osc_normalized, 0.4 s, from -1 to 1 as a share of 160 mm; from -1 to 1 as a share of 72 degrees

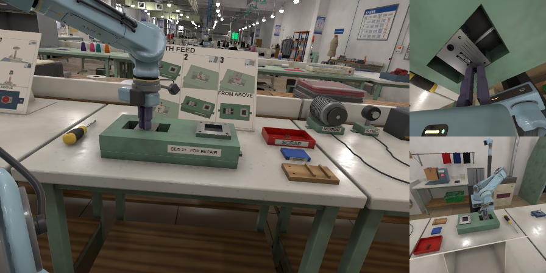R 563 -23 77, 0 0 -100, -45 -89 0, 7. Base. Camera -56 -173 298, 93 -1 -36, 3 -100 8

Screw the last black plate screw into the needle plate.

[0.030, -0.009, -0.003, -0.001, -0.002, 0.707, 0.38, 0.000, 0.000, 0.000]
